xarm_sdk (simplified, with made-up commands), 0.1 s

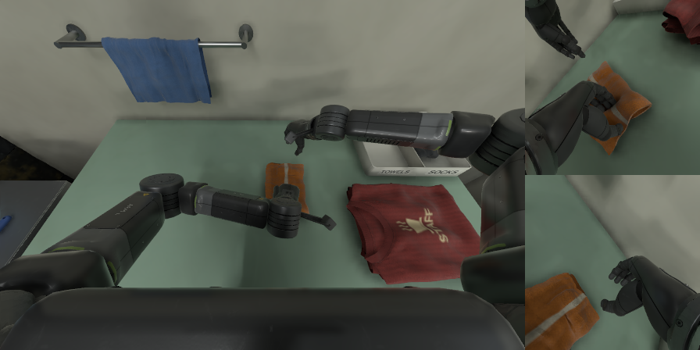R 521 -113 99, 6 1 -100, 92 40 6, 44, tips 15 17 125, 21 76 125, 4 76 126, -13 77 122, -28 78 109. L 320 -89 22, 4 -1 -100, -97 24 -5, 41, tips 14 -19 124, 21 -75 125, 4 -76 125, -13 -74 122, -28 -75 109. Base. Head 0 54. Camera 82 -2 575, 55 0 -84, 0 -100 0
right.set_servo_cartesian([520.7, -112.7, 98.8, 176.7, 0.5, 113.4])
right.set_gripper_position(390)
right.move_thumb(15.3, 16.9, 124.8)
right.move_index(21.3, 76.0, 125.4)
right.move_middle(3.6, 75.8, 125.7)
right.move_ring(-12.5, 76.7, 121.6)
right.move_little(-27.7, 78.4, 109.2)
left.set_servo_cartesian([319.9, -88.6, 21.9, -177.4, -0.1, -103.7])
left.set_gripper_position(364)
left.move_thumb(13.7, -19.1, 124.4)
left.move_index(20.9, -74.9, 125.1)
left.move_middle(4.1, -75.6, 124.8)
left.move_ring(-12.5, -73.9, 121.8)
left.move_little(-27.9, -75.1, 109.3)
base.move(0.0, 0.0, 0.0)
head.move(0.0, 54.5)

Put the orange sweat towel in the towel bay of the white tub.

right.set_servo_cartesian([520.6, -112.8, 98.7, 176.7, 0.5, 113.4])
right.set_gripper_position(389)
right.move_thumb(15.5, 16.5, 124.7)
right.move_index(21.2, 76.1, 125.4)
right.move_middle(3.6, 75.9, 125.6)
right.move_ring(-12.5, 76.8, 121.6)
right.move_little(-27.7, 78.5, 109.2)
left.set_servo_cartesian([315.7, -87.6, 18.8, -177.9, -0.1, -103.2])
left.set_gripper_position(386)
left.move_thumb(14.7, -17.1, 124.4)
left.move_index(21.0, -76.9, 125.1)
left.move_middle(3.7, -75.7, 125.0)
left.move_ring(-12.5, -75.9, 121.8)
left.move_little(-27.9, -78.1, 109.3)
base.move(0.0, 0.1, 0.0)
head.move(-0.1, 54.4)
